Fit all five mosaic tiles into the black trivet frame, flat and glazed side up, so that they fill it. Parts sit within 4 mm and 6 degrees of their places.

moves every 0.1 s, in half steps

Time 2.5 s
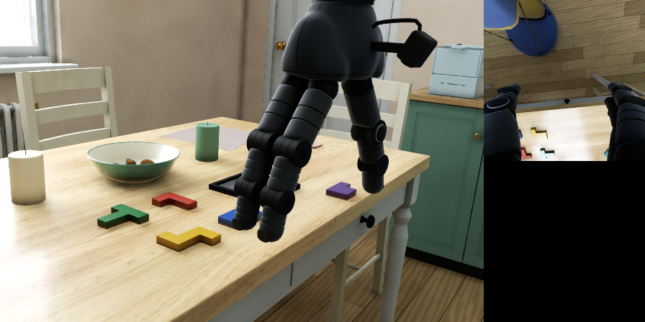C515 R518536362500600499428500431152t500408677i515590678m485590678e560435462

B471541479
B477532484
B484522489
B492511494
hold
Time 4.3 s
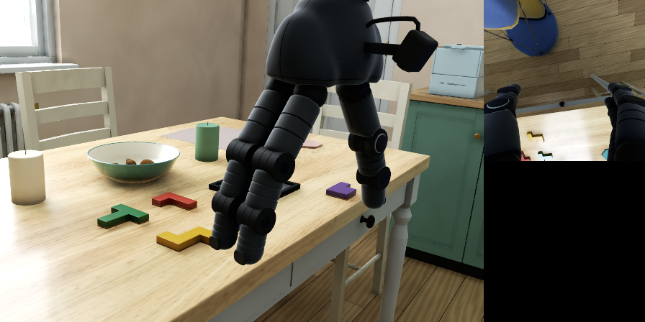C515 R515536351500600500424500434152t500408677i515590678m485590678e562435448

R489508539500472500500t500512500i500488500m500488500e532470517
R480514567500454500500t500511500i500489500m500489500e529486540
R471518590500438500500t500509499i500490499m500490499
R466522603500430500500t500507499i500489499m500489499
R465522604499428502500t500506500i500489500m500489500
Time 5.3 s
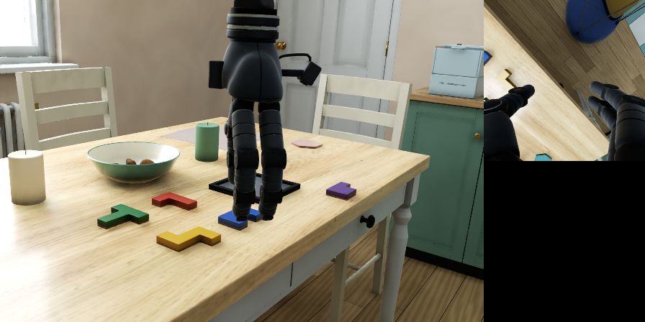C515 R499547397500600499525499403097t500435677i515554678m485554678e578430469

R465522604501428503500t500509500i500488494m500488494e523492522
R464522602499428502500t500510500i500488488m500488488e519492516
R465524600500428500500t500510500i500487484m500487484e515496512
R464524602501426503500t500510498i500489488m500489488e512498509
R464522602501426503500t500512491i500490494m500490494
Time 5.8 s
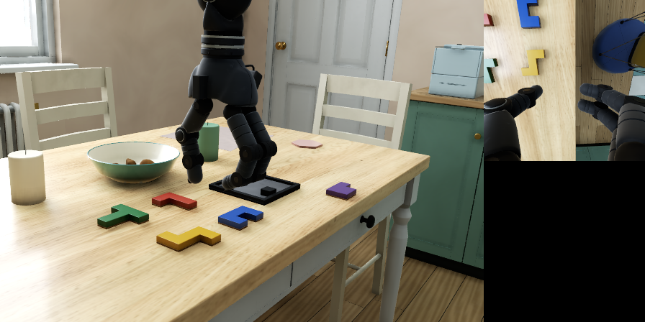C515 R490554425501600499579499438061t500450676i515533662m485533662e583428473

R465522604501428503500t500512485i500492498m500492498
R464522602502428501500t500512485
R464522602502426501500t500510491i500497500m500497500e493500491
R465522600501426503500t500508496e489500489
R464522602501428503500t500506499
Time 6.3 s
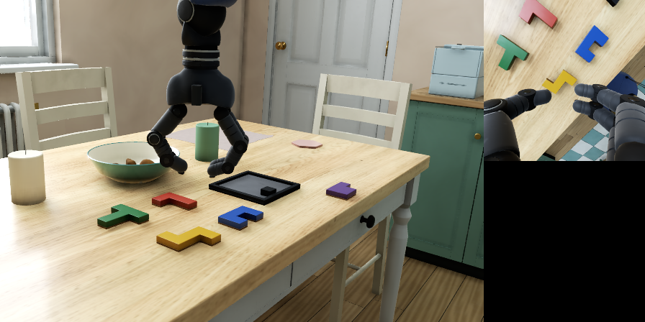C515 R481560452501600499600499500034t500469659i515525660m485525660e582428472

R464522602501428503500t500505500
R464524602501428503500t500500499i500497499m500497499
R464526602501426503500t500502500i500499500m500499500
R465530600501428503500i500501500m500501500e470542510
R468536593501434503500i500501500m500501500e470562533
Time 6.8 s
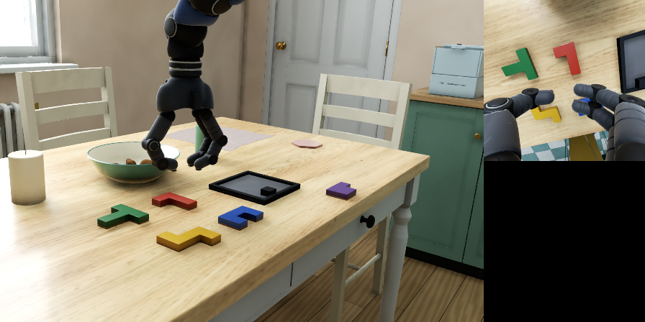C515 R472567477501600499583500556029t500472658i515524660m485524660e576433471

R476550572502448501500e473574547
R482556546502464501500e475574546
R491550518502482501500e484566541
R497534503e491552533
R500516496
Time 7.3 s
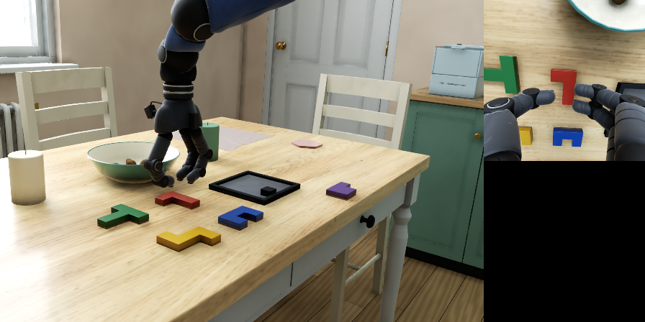C515 R467580492501600499559500581029t500474659i515525660m485525660e572449481

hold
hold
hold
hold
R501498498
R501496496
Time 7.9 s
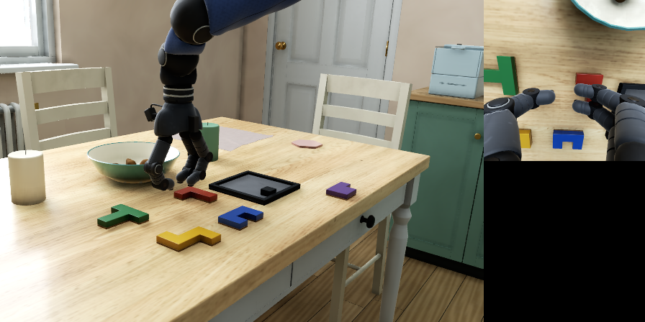C515 R467581491500600500559500581029t500474659i515525660m485525660e572449482

hold
hold
hold
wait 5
R500482496e501510509
R503466499e508510518
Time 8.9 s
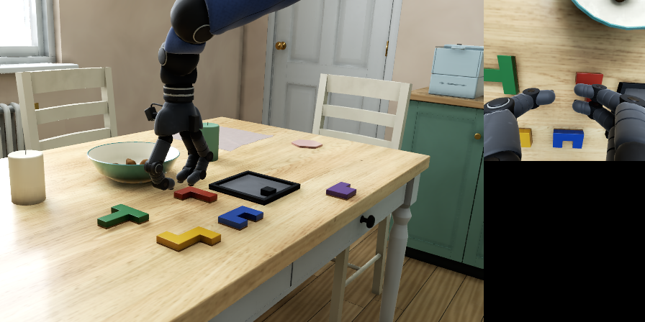C515 R468580491501600500559500581029t500474659i515525660m485525660e572449482

R512448513e521506528
R527444530500498500500e531496530
R542468545
R548502551
R536534540
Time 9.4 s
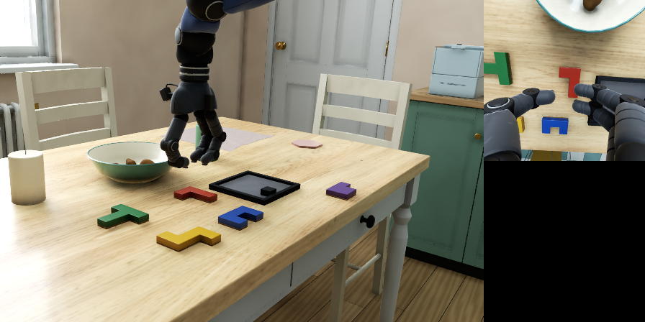C515 R474571498500600500558500581029t500474659i515525660m485525660e582448491

R518546520
R505542504
R503526499
R501510498
hold
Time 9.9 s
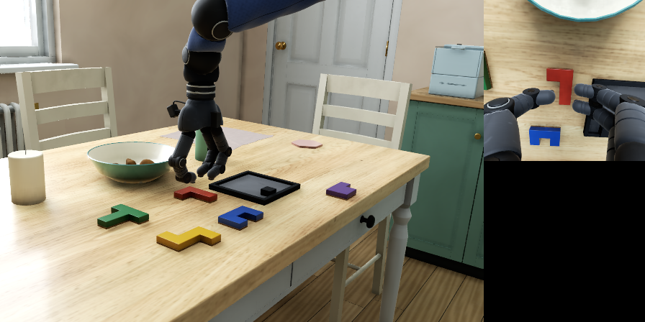C515 R478581503500600500558500581029t500474659i515525660m485525660e582452495

hold
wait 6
R501506498500498500500
R498516499e492530514
R498526499e493546523
R500532500e492544520
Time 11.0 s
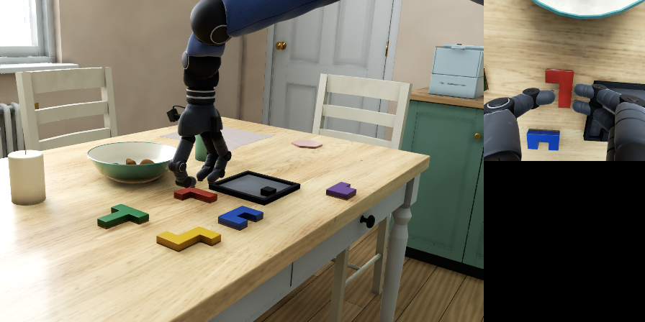C515 R477584503500600499558500582029t500474659i515525660m485525660e582456497

R501526498
R500514496
R500504496
hold
hold
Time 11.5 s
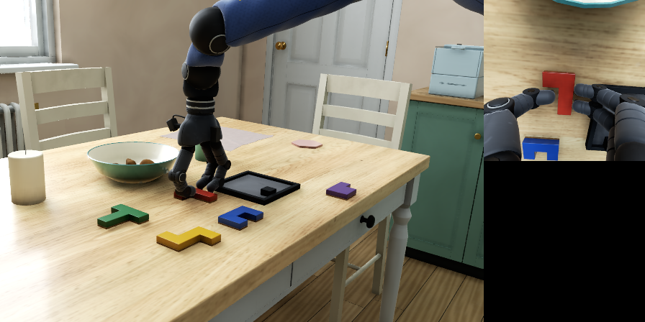C515 R478588503500600500558500582029t500474659i515525660m485525660e581460499

hold
Rt500505500i500495500m500495500
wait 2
Rt500503500i500501500m500495500
hold
Rt500498500i500500501m500500501
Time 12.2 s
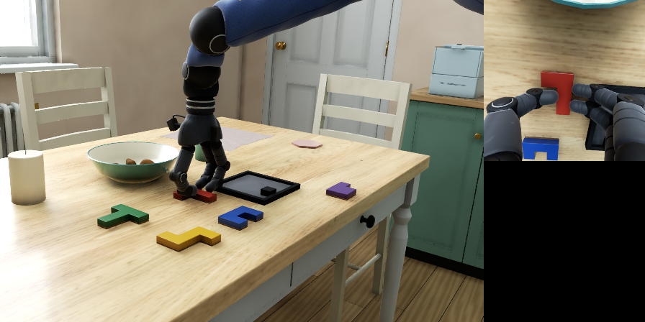C515 R478588503500600500558500582020t500479659i515522660m485520660e581460499

Rt500502498i500496499m500497498
Rt500506496i500493497m500495497
Rt500504498i500496498m500497498
Rt500505497i500495498m500495498
Rt500506497
Rm500494498
Rt500507497i500494498
hold
Rt500508496i500493497m500493497
R499488497
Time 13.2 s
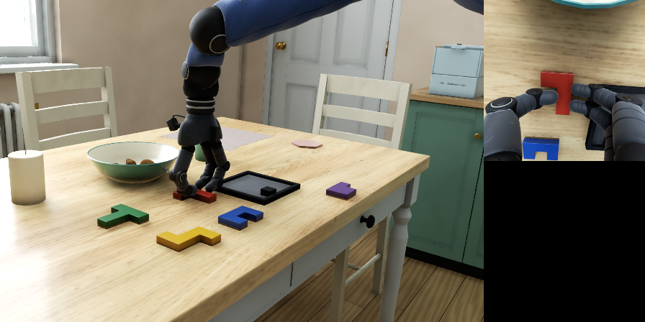C515 R478588503500600500558500582018t500478659i515519660m485519660e581460499

R501472498t500509495i500492496m500492496
R508444501500508500500
R521418506500522500500
R544416513500544500500
R570438524500568500500
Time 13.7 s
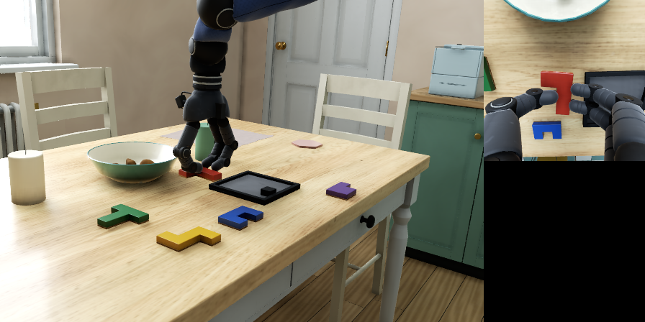C515 R482574505500600500570500571018t500478659i515519660m485519660e588452500

R585466529500582500500
R590486533498588499500
R591496532499590497500
R591498532499590497500t500510495i500492497m500491497e581522556
R590500529499590497500e581522551
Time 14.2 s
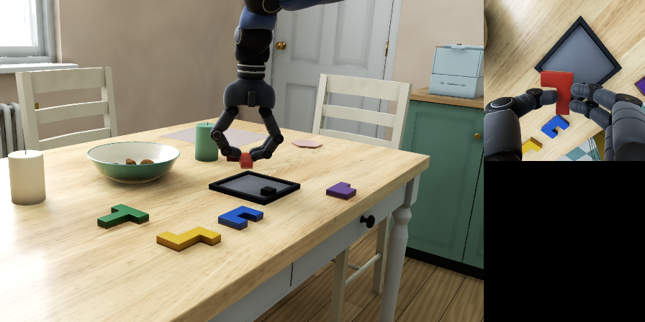C515 R503570512499600499600501509018t500478659i515519660m485519660e612455517

R590504529499590497500e582522548
R580518527501580498500e567508531
R562534522501562498500e548508521
R539540511501538498500e526516517
R516536502498516499500
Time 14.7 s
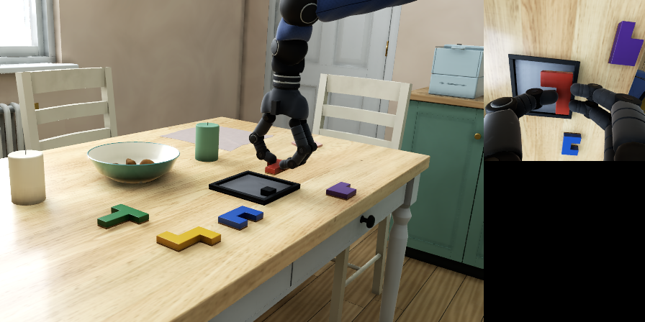C515 R523576520499600500582501443018t500478659i515519660m485519661e628458525

R504522500
hold
hold
hold
hold
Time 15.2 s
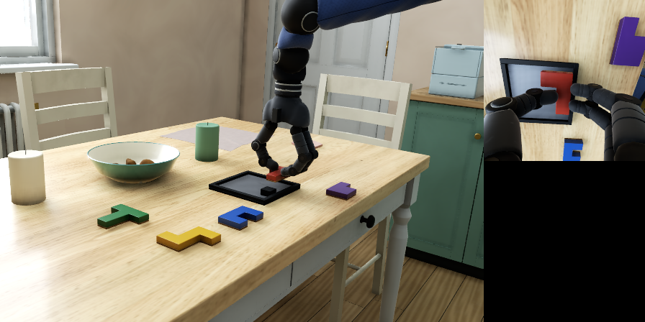C515 R524580520499600499581500442018t500478659i515519660m485519661e628460526

hold
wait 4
R503502497
R507508498
R505510498
R501510498
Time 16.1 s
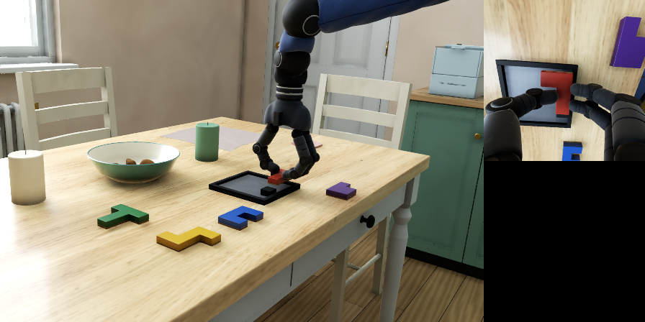C515 R525582520499600499581500442018t500478659i515519660m485519661e629461527

R500508496
R501506496
R501506498
R499510497
R499510497
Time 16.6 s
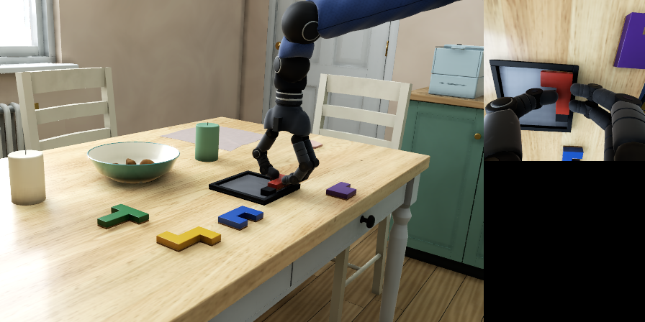C515 R525585520499600499581500442018t500478659i515519660m485519661e628462527

R499508497
R501506498
R501504498
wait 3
Rt500506497i500496498m500496498
Rt500501500i500499500m500499500
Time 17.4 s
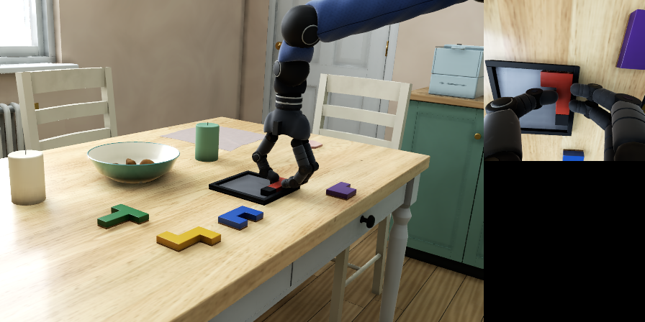C515 R525587520499600499581500442018t500478659i515519660m485519661e628464528

Rt500498500i500502500m500502500
Rt500497500i500503500m500503500
R499498497t500495500i500505500m500505500
Rt500498500
Rm500502499
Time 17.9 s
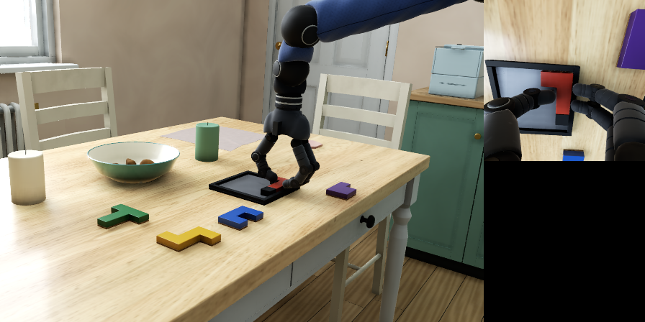C515 R525587520499600499581500442027t500474659i515523660m485523661e628464528

Rt500501499
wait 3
R501480498
R505460498501500498500
R525438497
R552430495t500496500i500504499m500504500e553460497
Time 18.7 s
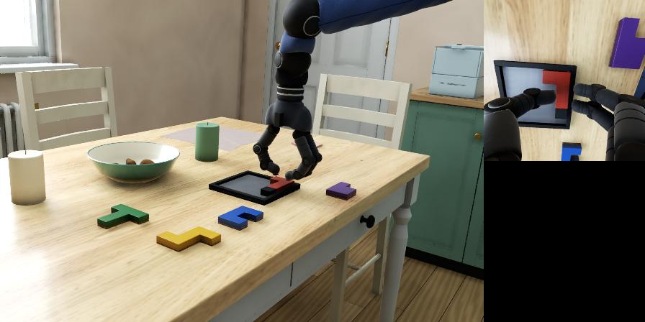C515 R526580520500600499581500442026t500475658i515524661m485523660e630460527

R583444496t500488502i500512502m500513503e579468506
R602468497t500488504i500512504m500513504e594486513
R610494498499500497500t500492503e597502517
R607508497e590508516
R586522495t500499500
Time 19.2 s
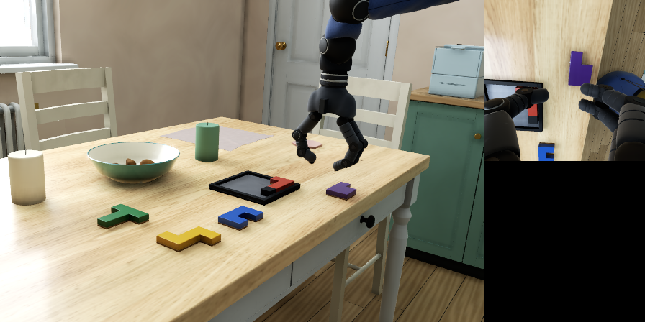C515 R551573519500600500581500442051t500462662i515536664m485536664e655455530

R562534496i500501500
R533536498
R512528498
R500514496
hold
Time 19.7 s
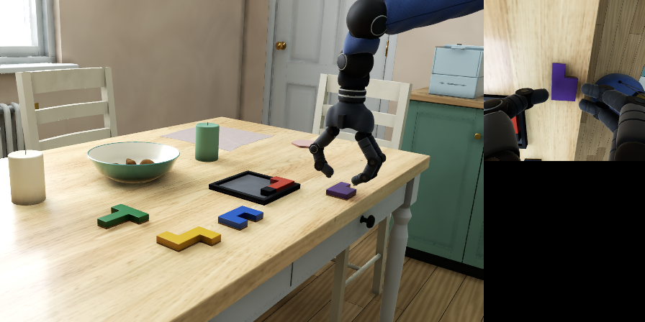C515 R560581519500600499581499442052t500462662i515537664m485537664e661460532

Rt500499501
hold
hold
hold
hold
R499496497
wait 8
R498506499
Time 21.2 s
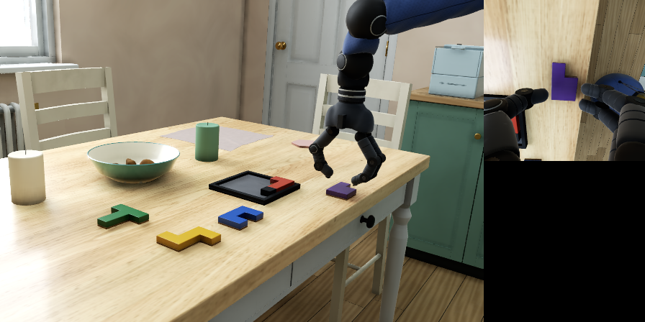C515 R560581519501600499581499442053t500462663i515537664m485537664e661460532

R496514499
R498524499
R499528497
R499524497
R499514497
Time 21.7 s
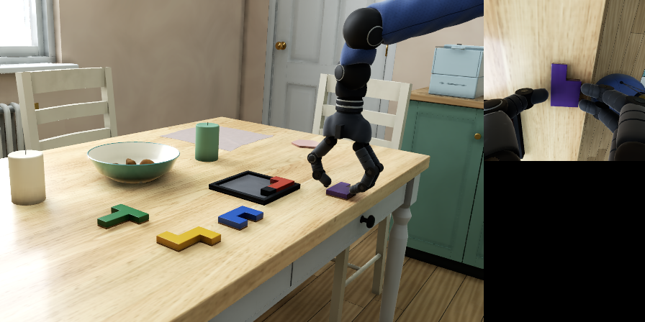C515 R559587519501600499581499442053t500462663i515537664m485537664e659464534

R501506498
hold
hold
hold
Rt500505496
hold
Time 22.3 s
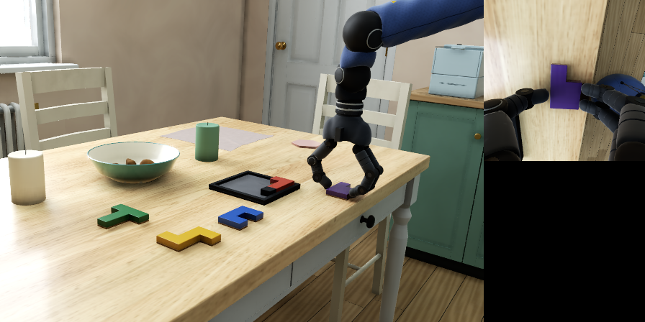C515 R559588519501600499581499442050t500464661i515537664m485537664e659464534

hold
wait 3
Rt500498502i500498499m500498499
Rt500502501i500494499m500494499
Rt500508498i500490497m500490497
hold
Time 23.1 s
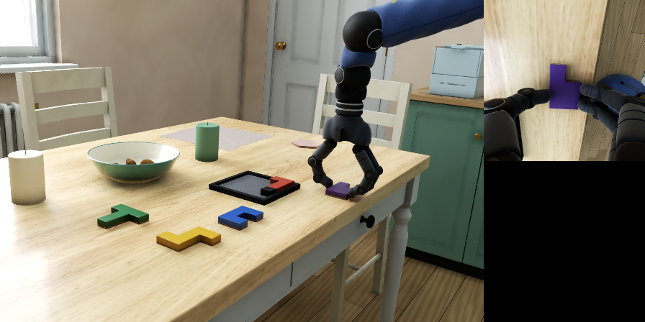C515 R559588519501600499581499442046t500466660i515535663m485534663e659464534

Rt500506498i500494498m500495498
Rt500503499i500498499m500498499
Rt500501500i500500499m500501500
R499498497
hold
Rt500503497i500497497m500497497
hold
R501496498
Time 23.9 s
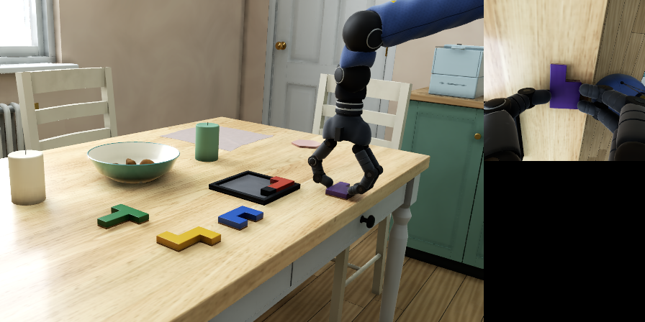C515 R559588519501600499581499442044t500467659i515534661m485534661e659464534

Rt500504498i500497499m500497499
Rt500505499
Ri500496499m500496499
hold
R500496496t500506497i500495499m500495499
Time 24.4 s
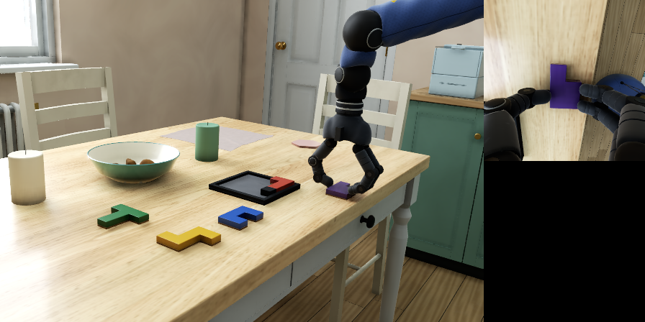C515 R559588520501600499581499442044t500467659i515533660m485533660e659464534

Re497496497
R499496497t500507497m500494499
hold
Rt500508496i500493498m500493498
R501488498500502500500
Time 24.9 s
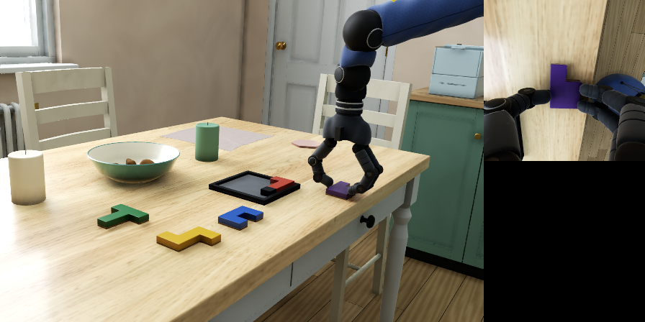C515 R559588519501600499581499442044t500467659i515534661m485533661e659463533

R501472498
R488450502500510500500t500510496i500492498m500492497
R469432507502526501500
R443434514502548501500
R419454524500568500500t500511495i500491497m500490497e435494491
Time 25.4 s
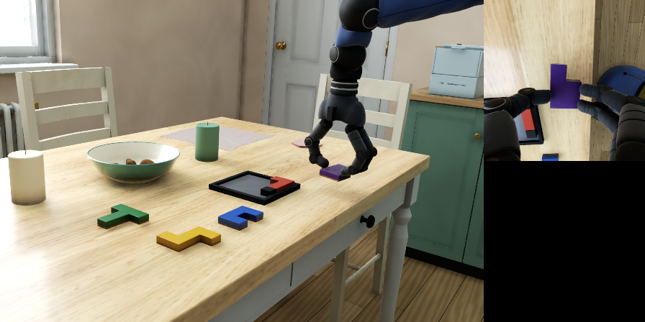C515 R553576521500600499569500427044t500467659i515534661m485534661e657459531

R403478528500580500500e417508493
R398492529500584500500t500512494i500490497e408504487
R401496527500586500500e407498480
R400494529502586501500t500513494i500489497m500489496e409506481
R402498530502584501500e411526486
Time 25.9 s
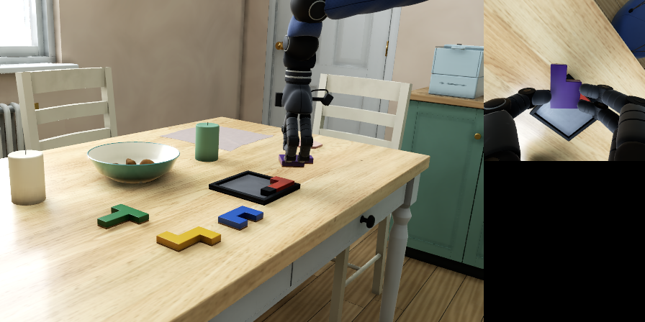C515 R530573529500600498508498400044t500467659i515534661m485534661e633459527

R403502528502582501500t500514494i500488496m500488496e409524481
R412510526502576501500e413514474
R427516521502562501500e426520479
R454522514502542501500e452530492
R479524505
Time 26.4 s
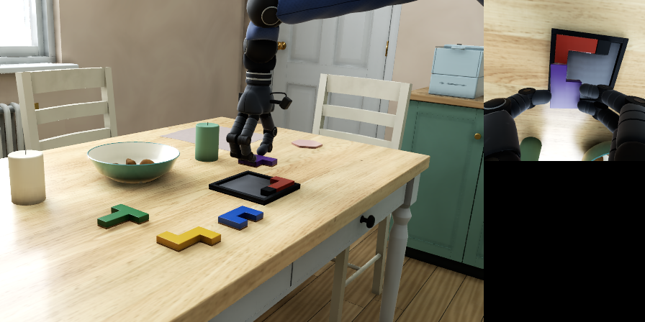C515 R507577536500600498443499418044t500467659i515534661m485534661e613464522

R496518500503504503500
hold
Rt500515493m500487495
hold
hold
